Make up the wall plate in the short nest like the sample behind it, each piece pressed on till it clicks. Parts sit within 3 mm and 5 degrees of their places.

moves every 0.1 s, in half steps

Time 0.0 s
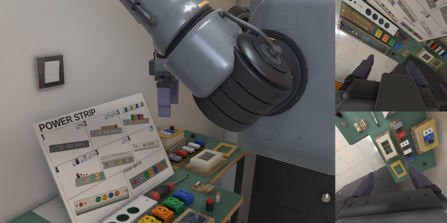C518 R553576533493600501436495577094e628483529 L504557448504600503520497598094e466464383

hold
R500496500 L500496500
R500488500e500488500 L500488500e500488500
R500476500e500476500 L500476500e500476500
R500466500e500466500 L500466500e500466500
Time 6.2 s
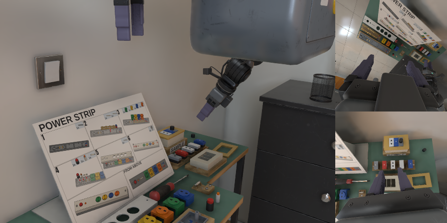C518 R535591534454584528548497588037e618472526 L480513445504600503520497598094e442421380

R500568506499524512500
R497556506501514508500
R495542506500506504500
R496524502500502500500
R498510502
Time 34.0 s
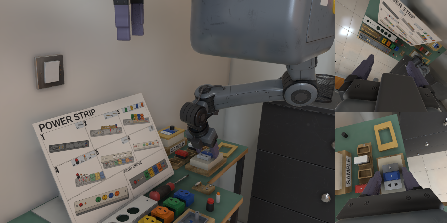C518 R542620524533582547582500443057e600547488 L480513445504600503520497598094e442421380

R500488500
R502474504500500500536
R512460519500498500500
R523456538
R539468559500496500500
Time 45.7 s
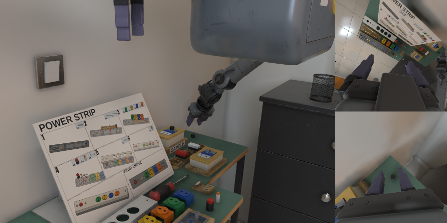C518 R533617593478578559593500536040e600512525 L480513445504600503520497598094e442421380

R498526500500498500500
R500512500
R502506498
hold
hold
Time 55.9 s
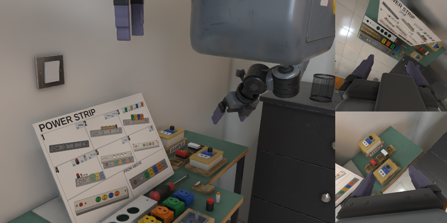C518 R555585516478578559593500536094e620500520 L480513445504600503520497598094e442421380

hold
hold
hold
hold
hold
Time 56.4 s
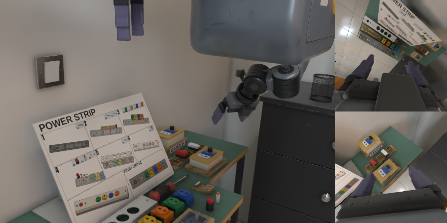C518 R555585516478578559593500536094e620500520 L480513445504600503520497598094e442421380

hold
hold
hold
hold
hold
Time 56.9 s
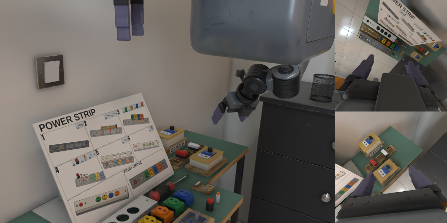C518 R555585516478578559593500536094e620500520 L480513445504600503520497598094e442421380

done
